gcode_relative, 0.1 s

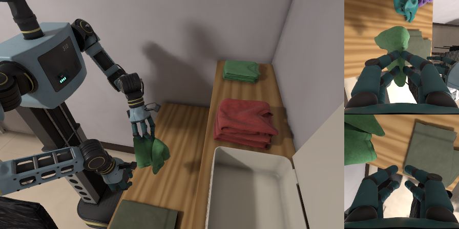R 399 -281 265, 16 20 -97, 20 -97 -16, 12, tips 19 -14 131, 19 14 131, -19 14 131, -19 -14 131. L 456 -136 346, 27 -39 -88, -14 -92 37, 0, tips 18 5 132, 19 -10 132, -19 -8 132, -19 10 131. Base. Camera 661 -608 921, -15 72 -67, 99 16 -5

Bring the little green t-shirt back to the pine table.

T1 G91 G1 X0.2 Y-0.2 Z-9.0 A0.0 B0.0 C0.0 S11.3
T2 G91 G1 X0.3 Y-0.1 Z-9.0
